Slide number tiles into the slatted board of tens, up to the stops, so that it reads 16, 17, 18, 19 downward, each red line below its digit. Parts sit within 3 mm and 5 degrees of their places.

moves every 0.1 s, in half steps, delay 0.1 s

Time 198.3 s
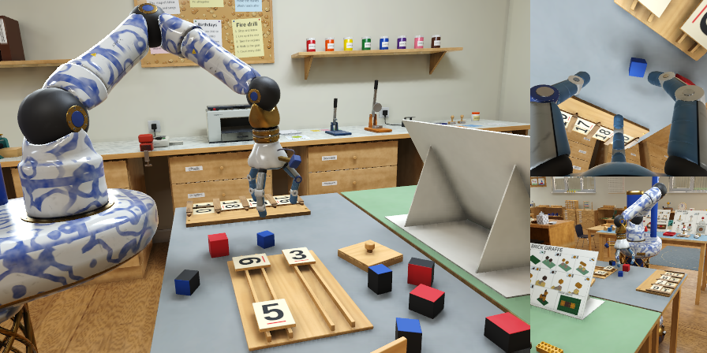C513 R499565459503600509402505482092t500446646i547528647m453527647e433462483

R465508375490500503500
R458516385490500503500
R456528400492498502500
R462534420492500502500e536510482
R473532446494500502500e529516493
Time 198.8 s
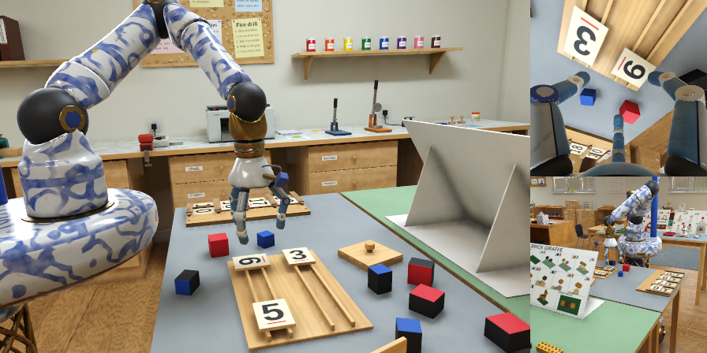C513 R490569429501600503402501481092t500446646i547528647m453527647e443458475

R482524468
R489514485496500501500
hold
hold
hold
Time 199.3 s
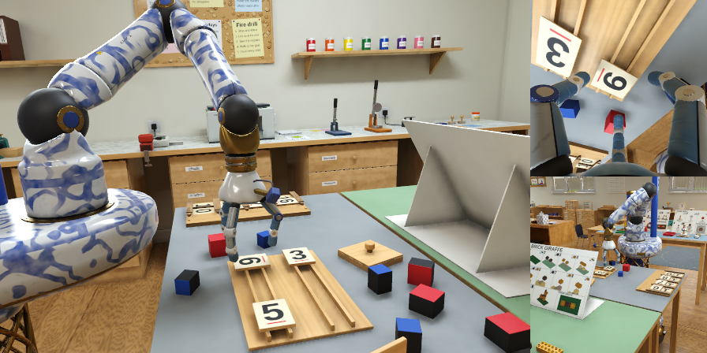C513 R486573423500600500402500481092t500446646i547528647m453527647e447461473

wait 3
R500508500
R502518499
R502530499
R503534501
R501532502
